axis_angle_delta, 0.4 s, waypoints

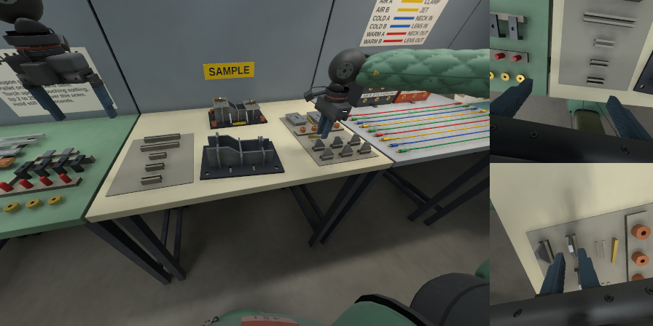R 601 -368 76, 0 0 -100, 100 7 0, 20. L 572 311 214, 0 0 -100, -4 -100 0, 110. Camera 141 -13 389, 73 -12 -67, -16 -99 0

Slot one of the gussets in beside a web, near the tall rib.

right position: 0.0 -0.1 -2.9
left rotation: 0.95 0.30 0.02 0.1
